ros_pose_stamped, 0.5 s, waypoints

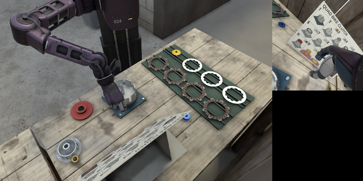R 509 -124 162, 0 -6 -100, 94 34 -2, 42, tips 13 12 104, 20 67 105, 5 67 105, -8 34 55, -18 33 49. Base. Camera 950 -131 792, -61 12 -78, 26 97 -5
pose: {position: {x: 0.5086, y: -0.1243, z: 0.1620}, orientation: {x: 0.574, y: 0.818, z: -0.025, w: 0.016}}
gripper: {position: 0.0420}
thumb: {thumb_x: 0.0127, thumb_y: 0.0120, thumb_z: 0.1041}
index: {index_x: 0.0202, index_y: 0.0667, index_z: 0.1053}
middle: {middle_x: 0.0054, middle_y: 0.0666, middle_z: 0.1050}
ring: {ring_x: -0.0082, ring_y: 0.0336, ring_z: 0.0547}
little: {little_x: -0.0183, little_y: 0.0329, little_z: 0.0494}
base: {forward: 0.0000, left: 0.0000, turn_left: 0.000}

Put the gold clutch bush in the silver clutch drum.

pose: {position: {x: 0.5341, y: -0.2581, z: 0.1444}, orientation: {x: 0.737, y: 0.673, z: -0.059, w: 0.016}}
gripper: {position: 0.0419}
thumb: {thumb_x: 0.0128, thumb_y: 0.0120, thumb_z: 0.1042}
index: {index_x: 0.0201, index_y: 0.0668, index_z: 0.1053}
middle: {middle_x: 0.0054, middle_y: 0.0659, middle_z: 0.1053}
ring: {ring_x: -0.0082, ring_y: 0.0341, ring_z: 0.0551}
little: {little_x: -0.0182, little_y: 0.0329, little_z: 0.0495}
base: {forward: 0.0001, left: 0.0002, turn_left: 0.000}
